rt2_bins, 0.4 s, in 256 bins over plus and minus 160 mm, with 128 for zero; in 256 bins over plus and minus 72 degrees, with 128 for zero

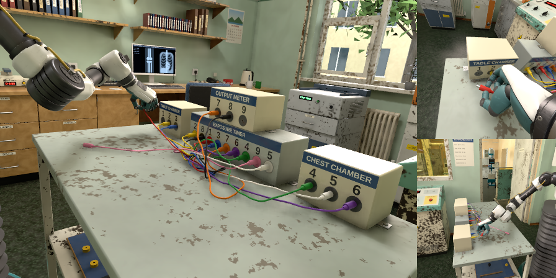R 444 -504 888, 39 12 -91, 19 -98 -5, 2, tips 18 34 106, 19 57 108, 6 46 62, -10 43 56, -22 42 51. Base. Camera -635 -817 1109, 96 5 -27, 8 -99 8

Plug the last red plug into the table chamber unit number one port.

0 139 117 124 129 129 78 255 129 136 122 130 121 122 128 128 128 128 128 128 128 128 128 128 128 128
